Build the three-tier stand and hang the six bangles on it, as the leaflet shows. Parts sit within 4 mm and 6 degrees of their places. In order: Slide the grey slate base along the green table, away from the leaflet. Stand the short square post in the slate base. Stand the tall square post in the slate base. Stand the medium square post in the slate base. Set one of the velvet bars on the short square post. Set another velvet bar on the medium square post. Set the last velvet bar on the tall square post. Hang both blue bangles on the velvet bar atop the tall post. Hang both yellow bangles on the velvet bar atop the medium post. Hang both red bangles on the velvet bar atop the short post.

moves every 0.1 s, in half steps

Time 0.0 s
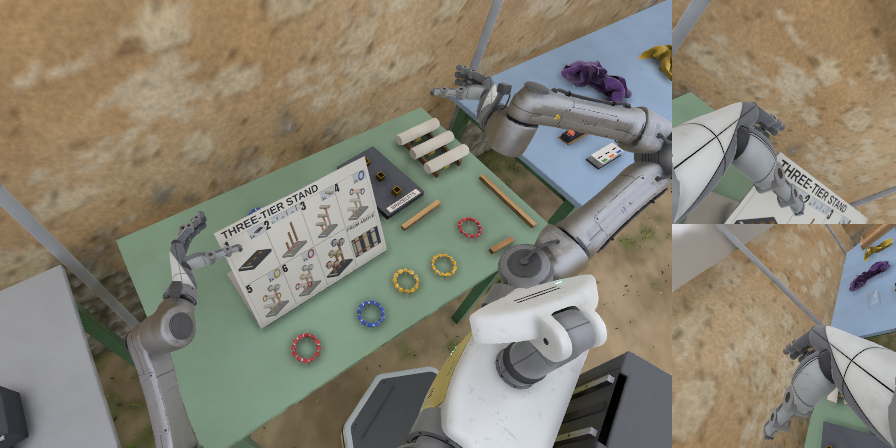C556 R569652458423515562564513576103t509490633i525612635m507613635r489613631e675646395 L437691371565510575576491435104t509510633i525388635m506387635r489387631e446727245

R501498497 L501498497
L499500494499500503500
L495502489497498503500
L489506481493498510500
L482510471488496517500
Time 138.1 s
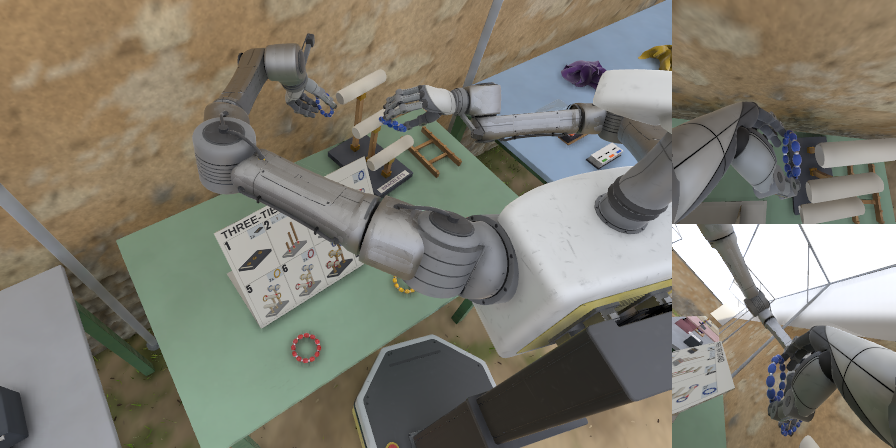C556 R540672446417556496447419476062t512511634i525594635m507585635r489584632e679663440 L494686475573567514563442448063t512490634i525404635m506416635r489415631e454628369

R514480602473518508500t501509500 L530488521517496483500t501491500
R515486603471518509500 L526504514511496490500
R518492604471518509500i499490500 L520510506
R519496603471518509500 L514510502502500499500i499509500
R520500605471520509500 L509506500t501490499
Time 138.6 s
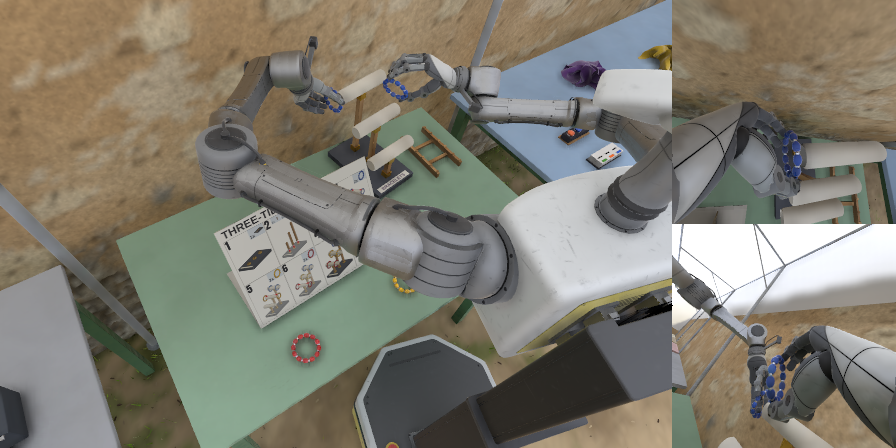C556 R543669475412548494452413508063t512510634i524594635m507584635r489584632e678663440 L500688479577561520560442445063t512490634i525404635m506416635r489415631e455632370

R522506604471520509500
R523514602473518508500t501511499
R525518601473518508500 Lt501491500
R522528596475518507500
R519538588475516507500 Lt501492500i499508500
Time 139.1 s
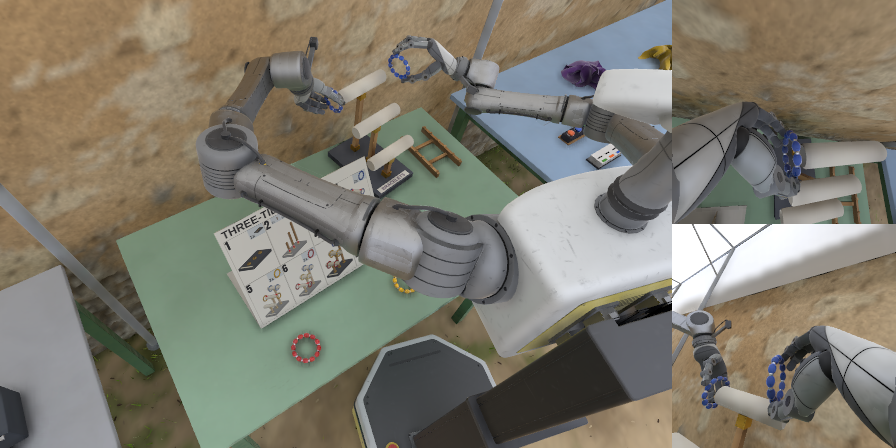C556 R549673503408539497462415537062t512511634i524594635m507585635r489584632e672664441 L500688479577561520560442445063t512489634i525404635m506416635r489415631e455633370

R509550577478514506500
R498556563482514504500t501509500i500491500 Li499509500
R484556541487510501500 Lt501491500
R473550522492506502500
R469536505i499491500
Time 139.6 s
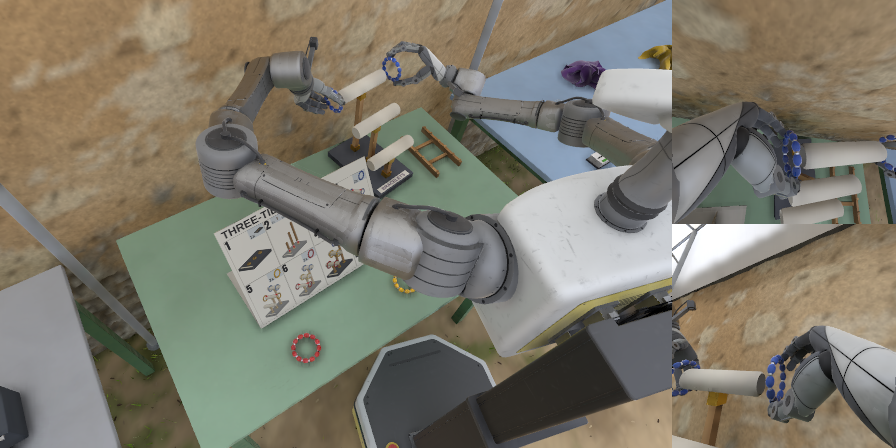C556 R546687516406535499469419550063t512510634i525594635m507584635r489584632e657668441 L500688479577561520560442445063t512490634i525404635m506416635r489415631e455632370

R476522496499502498500
R489510494t501510500 Lt502490499
Ri499490500 Li499510500
hold
R503498497t502511499
Rt502513499i499489500m500499500 Lt502491500i499508500
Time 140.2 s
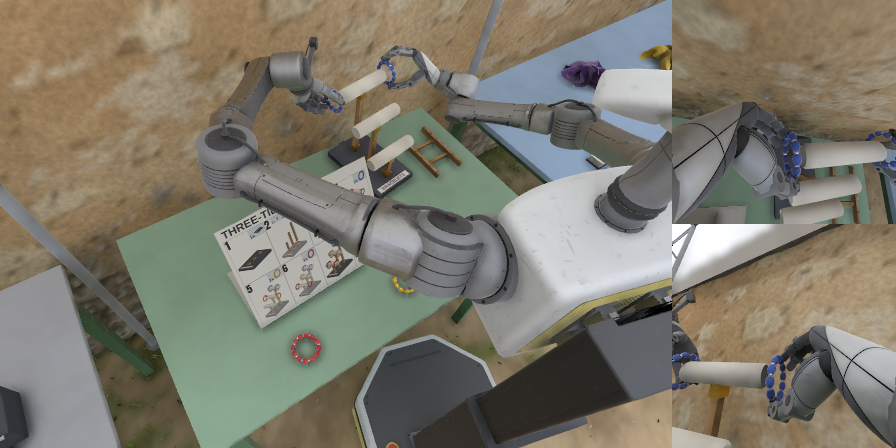C556 R543689516407536500469420551062t512510634i525594635m507585635r489584632e652670441 L500688479577561520560442445063t512489633i525404635m506416635r489415631e455633370

R501496493t502514499 L505498497498502501500t502492500
R499494487t502512499i499490499 L511498499
R492494484t502510499 L520498506497504503500
R485494478t501509500i499491500m500501501 L527498510497504503500
R478496473t501508500m500501500 L530498517
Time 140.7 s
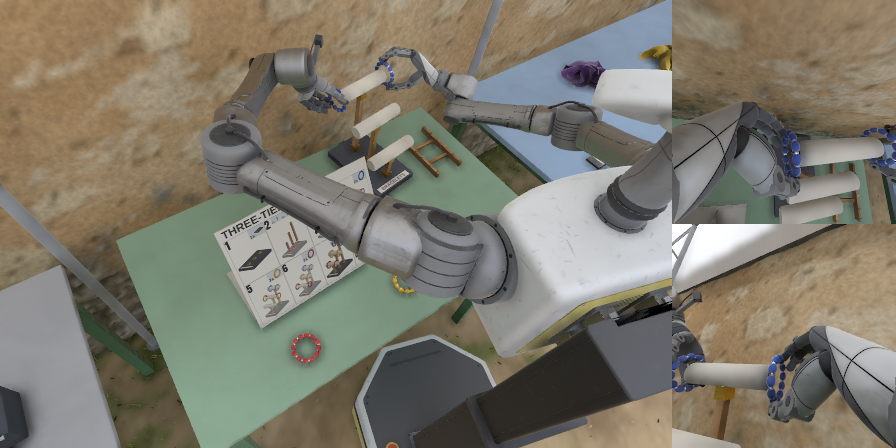C556 R542689514407536500468420551062t512511634i525595635m507584635r489584632e653671440 L502688480577562517559442445063t512489634i524404635m506416635r489415631e456632373

R476498472501500502500t501507500i499492500 L532498522
R477498473t501506500i499493500m500501500 L531498523
R477498475t501508500i499491500 L529500520
R484500479t502509500 L522500514
R488502484t502512500i500490500m500499500 L517500508
